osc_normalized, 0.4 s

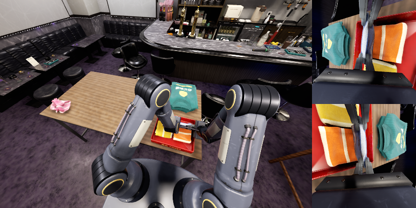R 471 -152 127, 59 24 -77, 79 0 61, 8. L 471 -49 127, 59 -24 -77, -80 0 -61, 8. Base. Camera 48 18 823, 63 16 -76, 25 -97 0

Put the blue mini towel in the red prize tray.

[-0.139, -0.001, -0.119, 0.005, 0.054, 0.000, 0.91, -0.139, -0.001, -0.124, 0.005, 0.050, 0.001, 0.93, 0.000, 0.000, 0.000]
